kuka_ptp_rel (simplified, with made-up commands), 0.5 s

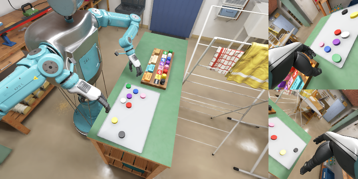R joints 111 89 -71 140 86 -87 51, 368 -330 308, 0 0 -100, 100 0 0, 96, tips 15 -12 123, 21 106 124, 4 106 125. L joints 78 48 -87 136 38 -75 67, 407 112 107, 1 0 -100, -91 41 -1, 48, tips 15 -15 124, 24 -79 125, 7 -78 125. Torso joints 300. Base. Camera 602 -576 797, -17 60 -78, 95 32 4

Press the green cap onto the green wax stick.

R: PTP_REL {A1 -0.12, A2 -0.01, A3 -0.14, A4 0.14, A5 -0.19, A6 0.12, A7 0.14}
L: PTP_REL {A1 -1.63, A2 -7.70, A3 -5.02, A4 -5.46, A5 -1.15, A6 9.13, A7 -10.47}
L: GRIP(48.5)
SET_torso({t1 1.2})
